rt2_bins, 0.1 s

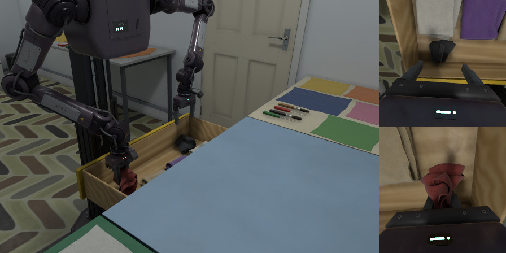R 182 -123 694, 0 0 -100, -3 -100 0, 31. L 153 307 792, 0 0 -100, -6 -100 0, 100. Base. Camera 984 -766 1425, -53 72 -45, 80 60 2

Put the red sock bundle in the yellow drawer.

0 128 129 120 128 128 128 184 128 128 128 128 128 128 24 128 128 128
